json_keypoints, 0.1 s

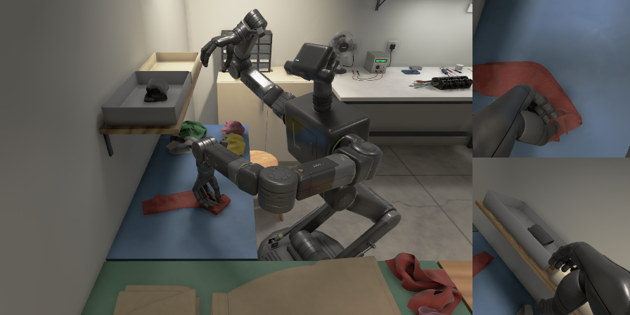R 347 -301 1221, 39 1 -92, 92 1 39, 62, tips 15 8 124, 21 85 125, 4 85 125, -12 86 121, -27 88 110. L 460 -5 829, -32 46 -83, -47 68 56, 0, tips 15 -40 123, 21 -56 125, 4 -56 125, -12 -54 121, -28 -56 109. Base. Camera 702 760 1538, -32 -77 -55, -92 39 0
{"right": {"points": [300.1, -302.2, 1331.7, 308.7, -301.5, 1205.1, 384.6, -300.8, 1237.1], "thumb": [15.0, 8.0, 124.2], "index": [21.1, 85.2, 125.4], "middle": [3.7, 85.5, 124.9], "ring": [-12.2, 86.1, 121.3], "little": [-27.3, 88.1, 109.5]}, "left": {"points": [498.5, -60.8, 927.7, 454.9, 1.6, 834.4, 464.5, -12.3, 822.8], "thumb": [15.0, -40.5, 123.1], "index": [21.0, -56.3, 125.0], "middle": [3.7, -55.6, 124.5], "ring": [-12.3, -53.7, 121.4], "little": [-28.0, -55.8, 109.3]}, "base": [0.0, 0.0, 0.000]}

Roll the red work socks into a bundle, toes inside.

{"right": {"points": [299.9, -301.5, 1331.8, 308.5, -300.9, 1205.3, 384.5, -300.2, 1237.2], "index": [21.2, 85.9, 124.6], "middle": [3.7, 85.7, 124.7], "ring": [-12.2, 85.9, 121.3], "little": [-27.2, 88.5, 108.7]}, "left": {"points": [493.0, -53.8, 935.0, 453.8, 3.1, 835.6, 469.5, -19.4, 821.4], "thumb": [15.0, -31.8, 124.6], "index": [21.0, -60.8, 125.5], "middle": [3.7, -60.5, 125.5], "ring": [-12.3, -60.7, 121.4], "little": [-27.9, -62.3, 109.3]}, "base": [0.1, 0.0, 0.000]}
